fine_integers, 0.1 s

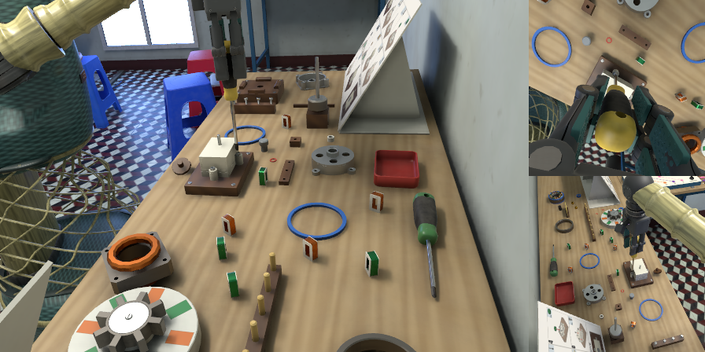R 606 -602 213, -1 -1 -100, -12 -99 1, 30. Camera 562 -1341 423, 10 86 -51, 98 -16 -8
60555,-60206,21270,31276,-1852,-102,3046

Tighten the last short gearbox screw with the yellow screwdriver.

60561,-59934,21327,30836,5497,-70,2126
